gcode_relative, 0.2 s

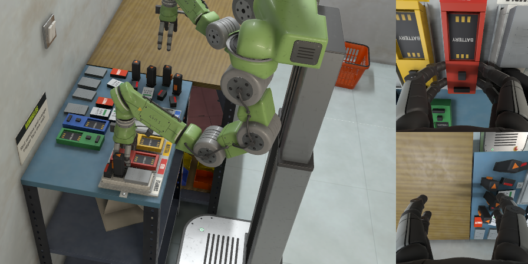R 401 -466 166, 0 0 -100, 0 100 0, 126, tips 18 -74 147, 18 74 147, -18 74 147, -18 -74 147. L 433 95 32, 0 0 -100, 1 100 0, 54, tips 18 35 146, 18 -35 146, -18 -35 146, -18 35 146. Base. Camera 127 1242 1226, 5 -74 -67, -99 -14 9

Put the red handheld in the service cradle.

T2 G91 G1 X-0.5 Y-0.5 Z-1.5 A0.0 B0.0 C0.0 S39.5
T2 M100 (thumb) 0.0 9.6 3.5
T2 M100 (index) 0.0 -14.7 6.4
T2 M100 (middle) 0.0 -14.7 6.4
T2 M100 (ring) 0.0 14.9 6.5
